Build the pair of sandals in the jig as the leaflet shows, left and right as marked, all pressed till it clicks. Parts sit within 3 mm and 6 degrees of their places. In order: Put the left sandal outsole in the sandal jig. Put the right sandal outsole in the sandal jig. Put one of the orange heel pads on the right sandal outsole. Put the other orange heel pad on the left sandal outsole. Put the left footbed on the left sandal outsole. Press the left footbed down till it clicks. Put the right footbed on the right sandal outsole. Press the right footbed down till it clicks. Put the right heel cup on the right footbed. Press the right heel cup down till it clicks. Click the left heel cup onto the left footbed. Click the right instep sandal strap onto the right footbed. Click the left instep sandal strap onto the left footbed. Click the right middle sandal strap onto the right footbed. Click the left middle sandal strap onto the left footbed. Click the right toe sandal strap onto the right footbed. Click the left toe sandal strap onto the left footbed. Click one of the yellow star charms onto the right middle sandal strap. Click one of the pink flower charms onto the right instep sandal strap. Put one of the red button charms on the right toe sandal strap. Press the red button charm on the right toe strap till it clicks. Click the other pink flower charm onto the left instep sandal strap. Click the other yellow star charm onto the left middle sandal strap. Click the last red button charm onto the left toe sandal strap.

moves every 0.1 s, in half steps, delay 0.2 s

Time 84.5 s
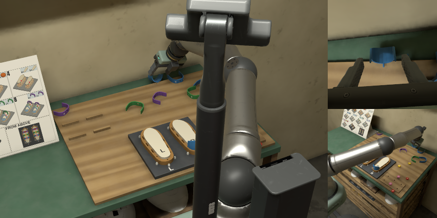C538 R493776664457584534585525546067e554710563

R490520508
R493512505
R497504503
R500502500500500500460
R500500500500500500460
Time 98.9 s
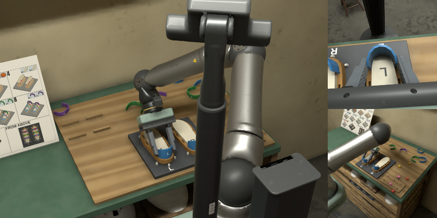C538 R500773547527572436409498460049e558687555

R500504500500500500514
hold
hold
hold
hold
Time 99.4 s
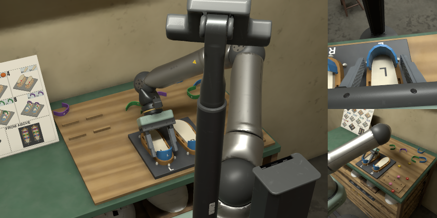C538 R500774547526572436408498460063e558688555

hold
R500474500
R501452502
R503454514505500502500
R505472535513500506500
R509488567523500510500
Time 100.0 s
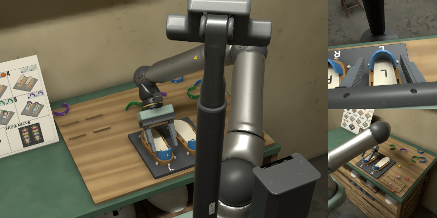C538 R500766549525574438408498460063e559683553

R513498596534500515509
R519502615541500516500
R519502621546500519500e524478480
R518502624548500518500
R519500626548500518500
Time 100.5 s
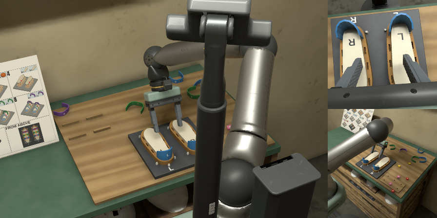C538 R504765577512594468409498460072e565678548

R519502628546498519500
R519502626547498521500
R517502626548500520500
R519502626548500520500
R519502628547500521500
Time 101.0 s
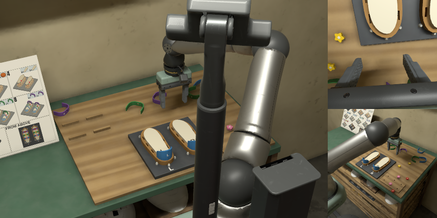C538 R508766608496600506409499458072e573678546

R519502626547500521500
R519504626548502520500
R518504624548502518500
R516506618544500519500
R513510606541500516500
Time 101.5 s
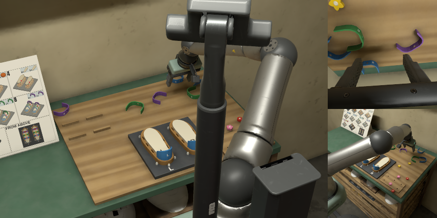C538 R513766643479586546409500459072e578686548

R510522576530500512500
R503530542518500508500
R503522518
hold
hold
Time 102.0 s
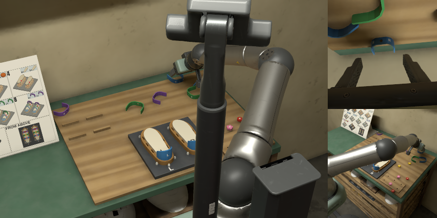C538 R515771660471571564409500459072e578695552

hold
hold
R492518514500494500500
R485534527502488499500
R484538530500490500500
R486528525501494502500
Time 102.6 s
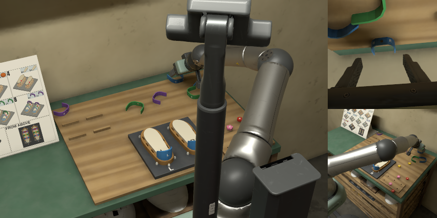C538 R514774662469571563410500456072e578701555

R490524523
R489524521
R491518514
R495512510
hold
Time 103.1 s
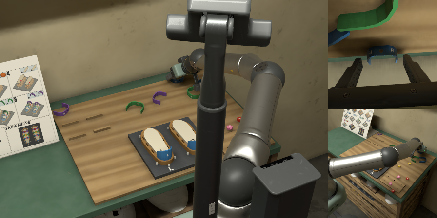C538 R510781669466570562412500452072e574712558

R498502501500500500460
R500500500500500500460
R500500500500500500460
R500500500500500500490
R500500500500500500490
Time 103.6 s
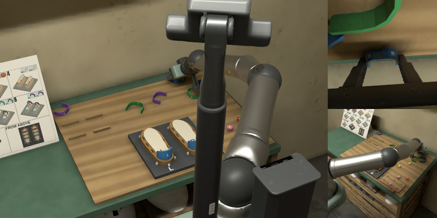C538 R510782670466570563412500452055e573712559

R500500500500500500490
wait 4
R500474500
R501450497499500498500
R501444485494500496500
R502456467487500494500
R506472433473502487500
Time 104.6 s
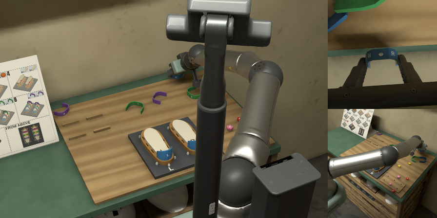C538 R510774668467572561412500452055e574707558

R509482402460502481500
R508488383453500478500
R510490376449500475500
R510490372447502473500
R510488372447502473500
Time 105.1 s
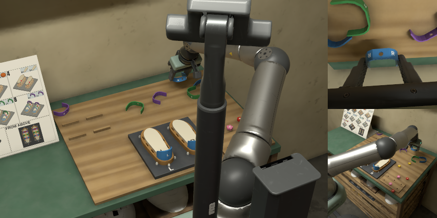C538 R513769643483593533411500453055e575692552

R510488372448502475500
R510488372448502475500
R510488372446502476500e474480499
R508490372446502476500
R510490372448502475500
